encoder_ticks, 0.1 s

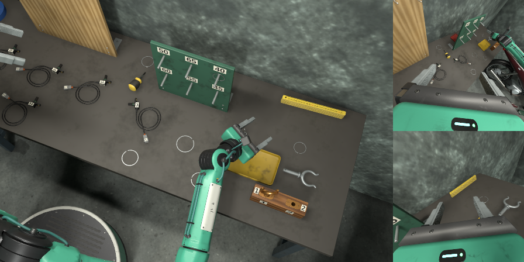R joints 9 56 -8 95 4 -44 -115, 669 -635 170, 82 -44 -35, -50 -86 -9, 73. L joints 56 31 -30 120 -108 87 20, 562 78 393, 38 -67 -64, -76 -62 19, 110. Torso joints 680. Base. Camera 163 -624 1289, 35 14 -92, 37 -93 0
2156,2690,1953,3129,2088,1542,735,73,2680,2398,1708,3416,824,3042,2275,110,680,0,0,2048

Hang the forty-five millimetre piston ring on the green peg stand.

2247,2680,1908,3015,2163,1504,679,73,2681,2398,1709,3416,825,3042,2275,110,679,0,0,2048
